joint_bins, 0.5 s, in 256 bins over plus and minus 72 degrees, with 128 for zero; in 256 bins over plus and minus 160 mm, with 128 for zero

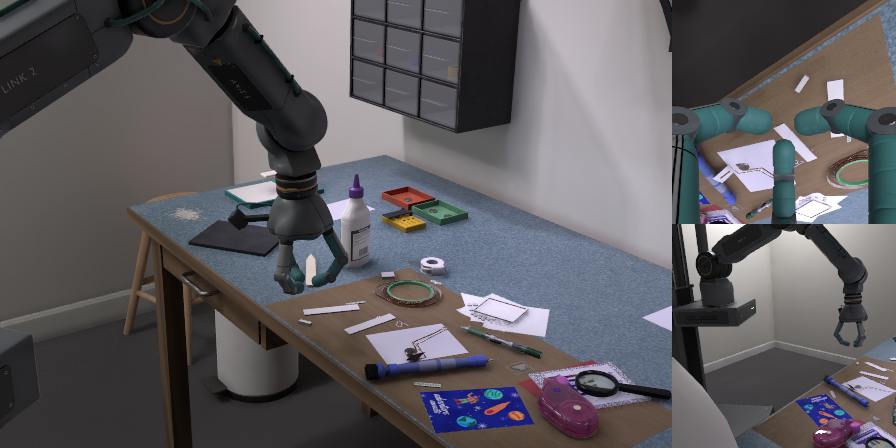R joints 19 61 76 -17 47 -21, 637 -214 74, 3 -6 -100, 99 -12 4, 20, tips 0 -19 132, 15 9 132, -15 9 132. Torso joints 503. Camera -466 -712 651, 86 35 -37, 38 -92 1

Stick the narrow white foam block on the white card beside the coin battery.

125 135 119 119 131 154 40 128 128 128 128 128 128 128 128 128 128
